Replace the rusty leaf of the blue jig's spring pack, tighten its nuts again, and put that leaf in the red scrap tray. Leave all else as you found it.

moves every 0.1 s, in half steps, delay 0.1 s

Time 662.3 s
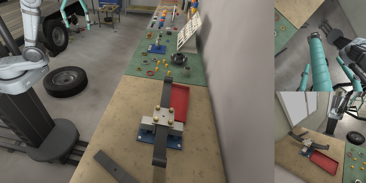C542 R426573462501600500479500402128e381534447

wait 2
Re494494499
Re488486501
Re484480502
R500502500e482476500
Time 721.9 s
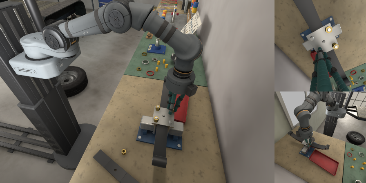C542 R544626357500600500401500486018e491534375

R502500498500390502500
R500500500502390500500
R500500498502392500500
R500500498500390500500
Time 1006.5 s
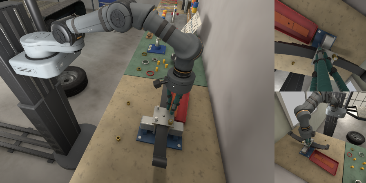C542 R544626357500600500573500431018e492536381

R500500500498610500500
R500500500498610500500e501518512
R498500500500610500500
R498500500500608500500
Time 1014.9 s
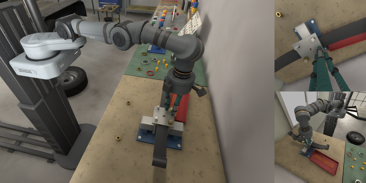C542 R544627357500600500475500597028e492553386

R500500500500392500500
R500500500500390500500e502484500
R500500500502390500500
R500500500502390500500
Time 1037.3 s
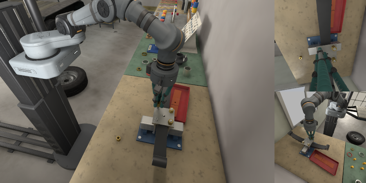C542 R529621360501600500593499538018e481532393

hold
R500504500
R500508500
R500510500
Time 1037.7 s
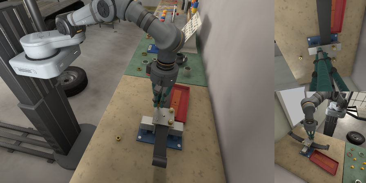C542 R529621360501600500593500538018e481532393

R500510500
R500510500
R500512500
R500512500
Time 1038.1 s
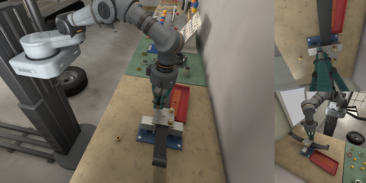C542 R529623360501600500593500538018e481533393

R500510500
R500510500
R500510500
R500508500
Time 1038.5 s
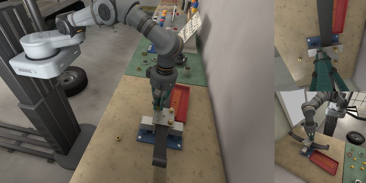C542 R529626360501600500593499537018e482534392

hold
R502502500
hold
hold
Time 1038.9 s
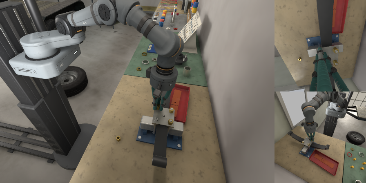C542 R529626360501600500593500537018e482534392

hold
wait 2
R500502500500536500506
R500502500500572500500
R500502500498594500500
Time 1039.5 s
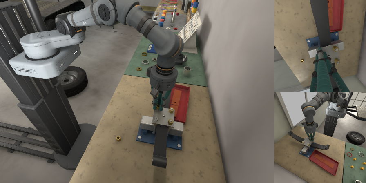C542 R529626360501600500598499520018e482535392

R500502500498606500500e499516506
R500502500500610500500
R500502500500610500500
R500502500500610500500e497524505
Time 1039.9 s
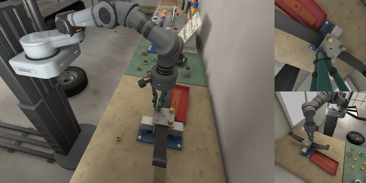C542 R529626360500600500577500436018e481538393

R500502500500610500500
R498502500498610500500
R498502500498610500500
R498502500500610500500
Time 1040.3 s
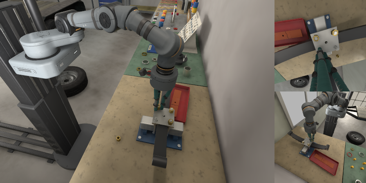C542 R529626360500600499514499401018e481541394

R500502500500610500500e500522500
R500502500498610500500
R500502500498610500500
R498502500500610500500e498522500
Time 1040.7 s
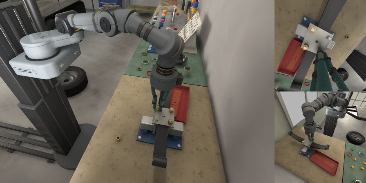C542 R529626360500600500428499430018e481546395

R498502500500610500500
R500502500498610500500
R500502500498610500500
R500502500498610500500
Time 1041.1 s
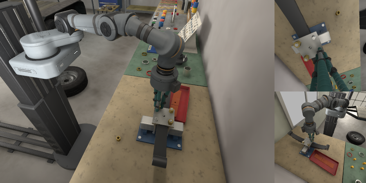C542 R529626360500600500400500496018e481549395

R500502500500610500500e498526500
R500502500498610500500
R500502500498610500500
R500502500498610500500
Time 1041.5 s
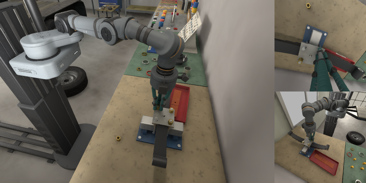C542 R529626360500600500430500571018e481554395

R500502500500608500500e498510500
R500502500500598500500
R500502500500582500510
R500502500500546500500
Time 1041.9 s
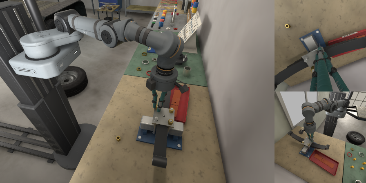C542 R529626360500600500500500600018e481556395

R500502500500504500500
R500500500500466500500
R500500500500436500500
R500498500500412500500
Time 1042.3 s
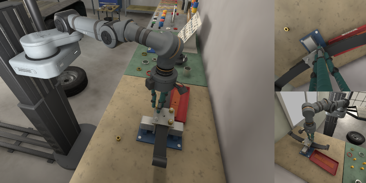C542 R528626360500600501495499600028e480557395

R500498500500396500500e500466500
R500500500500390500500
R500500500500390500500
R500500500502390500500
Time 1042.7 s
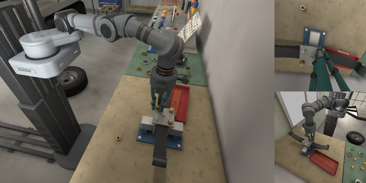C542 R528627360500600500426500567028e481550395

R500498500502392500500
R500500498500390500500e500482500
R500500500502390500500
R500498502502392500500
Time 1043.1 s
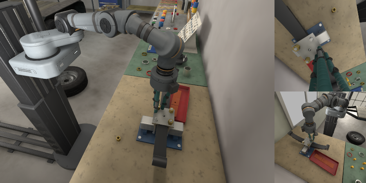C542 R528627360499600500401499490028e481546394

R500498498500390500500e500484500
R500500500500390500500
R500500502502390500500
R500500500502390500500e501484496
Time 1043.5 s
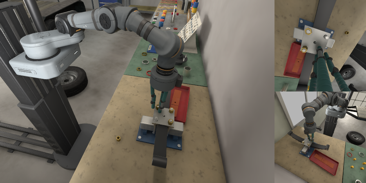C542 R529626360500600499441499419028e481542394

R500500498500390500500
R500498500500390500500
R500498500502390500500e503486493
R500500500502390500500
